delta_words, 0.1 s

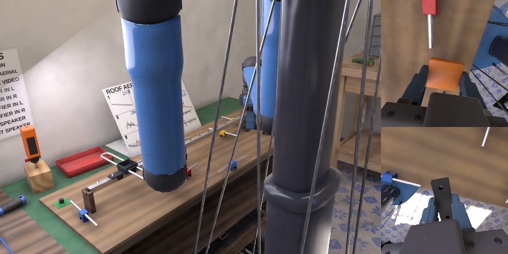R 210 528 1278, 0 100 0, 31 0 95, 27. L -83 595 1011, 0 100 -1, 71 0 -70, 56. Base. Camera 666, -2 38 92, 100 4 0

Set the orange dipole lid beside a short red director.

R right 0 close 26 L down 25 tipaway 0 close 10 B500500500
